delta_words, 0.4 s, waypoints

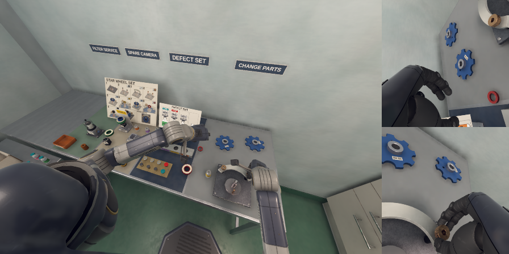R 291 621 261, 1 100 1, 57 -2 82, 17, tips 15 31 124, 23 63 125, 6 63 125, -10 43 56, -22 42 51. L 38 522 412, -8 83 56, -99 0 -14, 35, tips 15 -22 125, 24 -72 125, 7 -72 125, -10 -40 66, -21 -39 60. Base. Camera 1575, 0 73 68, 100 0 0

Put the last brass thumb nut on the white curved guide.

R right 2 away 2 cw 28 close 15t501509498i499495499m500495499r500500500l501499501 L right 0t500500500m500500500r500501499l500500500 B500500500
